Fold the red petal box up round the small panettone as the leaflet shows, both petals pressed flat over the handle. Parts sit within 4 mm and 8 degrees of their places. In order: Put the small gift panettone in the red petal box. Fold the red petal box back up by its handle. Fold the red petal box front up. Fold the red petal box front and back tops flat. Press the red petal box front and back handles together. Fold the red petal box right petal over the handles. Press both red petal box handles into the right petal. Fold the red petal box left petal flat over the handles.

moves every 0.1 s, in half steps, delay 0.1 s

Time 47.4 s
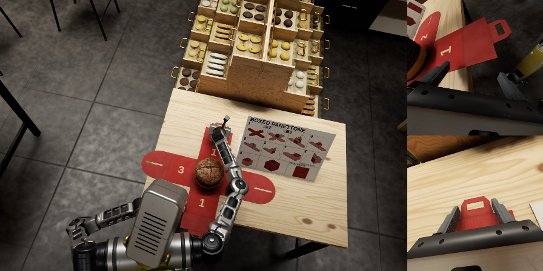C562 R555884465515572567598500479072e564833359 L504887342581559496459552425110e394871320

hold
hold
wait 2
R500488500504500499495
R499470498508502499500
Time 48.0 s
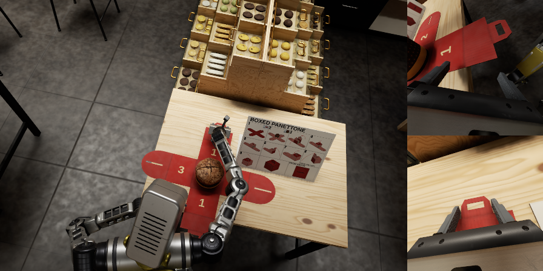C562 R555884465515572567598500479070e565833359 L504887342581559496459552425110e394871320

R499450496514502497495
R497444493518500497500
R497444488518500497500
R497444486516500498505
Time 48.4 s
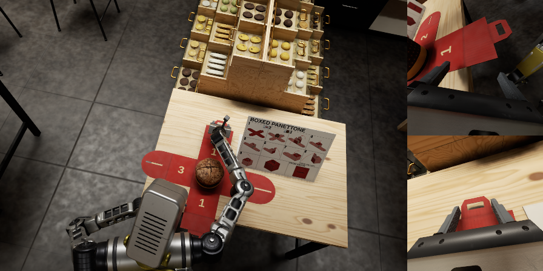C562 R555875465517565574598500478070e570831357 L504887342581559496459552425110e394871320

R496446484514500497500
R494446481514498497500
R496448478513498499500
R497452475512500497495e527484483
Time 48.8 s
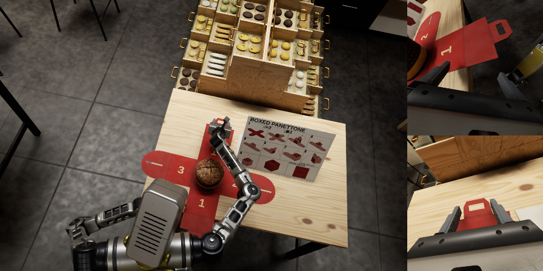C562 R554863461518556581598500479065e577829352 L504887342581559496459552425110e394871320

R498466484510500498500
R498488494504500499495
R500500500
R500500500500500500495
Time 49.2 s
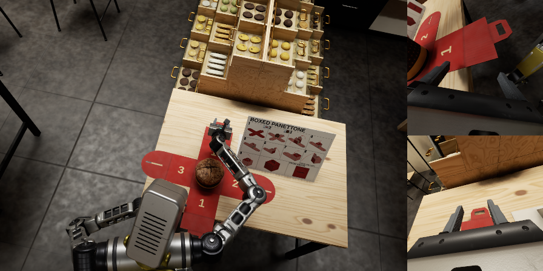C562 R553856457519550584598500479055e581827350 L504887342581559496459552425110e394871320

R500500500
R500502500500500500495
R500500500
R500500500500500500495
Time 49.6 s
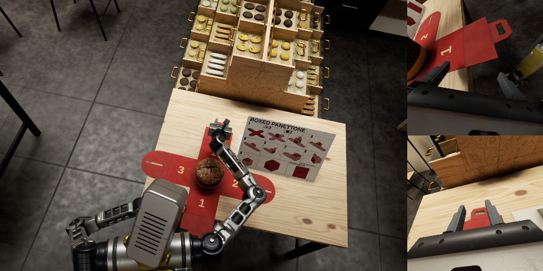C562 R553856457519550584598500479045e581827350 L504887342581559496459552425110e394871320

R500510506496500501500
R503526514488500503495
R505544524480500504500
R506558532474500506495
